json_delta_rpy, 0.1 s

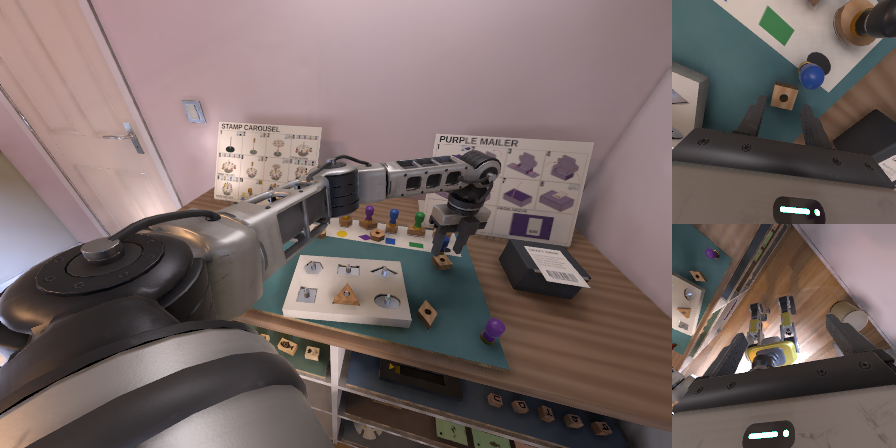R 301 -160 394, 0 0 -100, 0 -100 0, 110. L 580 212 66, 0 0 -100, 85 -52 0, 48. Base. Head 50 35. Camera 97 67 439, 53 63 -57, 76 -64 0

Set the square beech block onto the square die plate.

{"left": {"position": {"x": -0.1, "y": 0.2, "z": -8.0}}}
